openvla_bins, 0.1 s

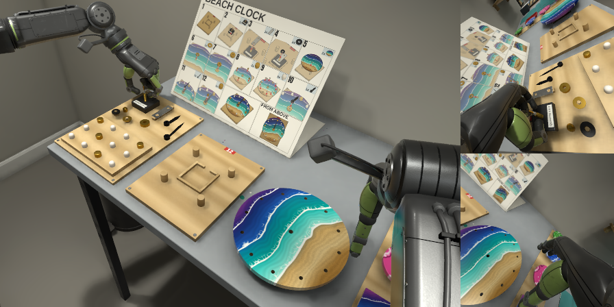R 206 100 521, -6 74 68, 47 -58 67, 96, tips 15 -12 123, 21 106 124, 4 106 125, -13 107 122, -28 104 102. L -237 -158 945, -5 74 67, -96 -22 18, 11, tips 17 -28 106, 18 -66 108, 6 -43 74, -10 -40 66, -21 -39 60. Base. Camera 571, 6 -73 -68

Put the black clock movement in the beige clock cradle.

128 128 128 128 128 128 255 128 128 128 128 128 128 128 128 128 128 128 128 128 128 128 127 131 131 128 128 128 30 128 128 128 128 128 128 128 128 128 128 128 128 128 128 128 128 128 128
